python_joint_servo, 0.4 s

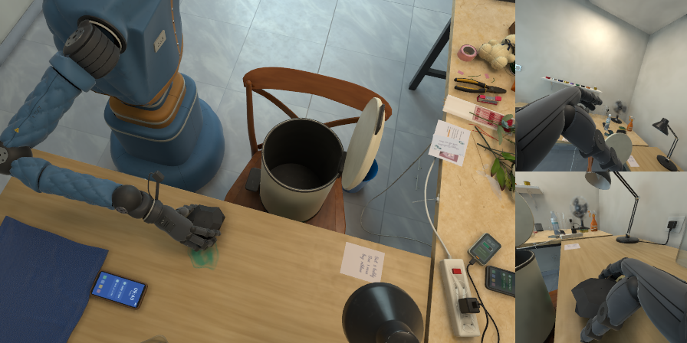R joints 134 121 -136 117 -126 24 -117, 461 -520 768, 48 42 -77, 76 -63 13, 91, tips 17 -9 123, 28 97 125, 6 100 124, -17 97 121. L joints 105 35 -27 130 62 -90 102, 455 82 1272, 36 -83 -43, -90 -18 -40, 96, tips 17 13 122, 29 -106 124, 6 -107 125, -18 -107 121. Torso joints 206. Camera 667 -761 1756, -10 40 -91, 96 27 2
right.servo_j([2.332, 2.119, -2.368, 2.039, -2.197, 0.414, -2.035])
right.gripper.move(0.091)
right.move_thumb(0.017, -0.009, 0.123)
right.move_index(0.028, 0.097, 0.125)
right.move_middle(0.006, 0.100, 0.124)
right.move_ring(-0.017, 0.097, 0.121)
left.servo_j([1.837, 0.605, -0.480, 2.265, 1.079, -1.564, 1.778])
left.gripper.move(0.096)
left.move_thumb(0.017, 0.013, 0.122)
left.move_index(0.029, -0.106, 0.124)
left.move_middle(0.006, -0.107, 0.125)
left.move_ring(-0.018, -0.107, 0.121)
torso.move(0.206)

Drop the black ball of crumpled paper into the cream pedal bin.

right.servo_j([2.317, 2.117, -2.340, 2.049, -2.182, 0.426, -2.036])
right.gripper.move(0.075)
right.move_thumb(0.017, -0.004, 0.124)
right.move_index(0.028, 0.093, 0.126)
right.move_middle(0.006, 0.096, 0.125)
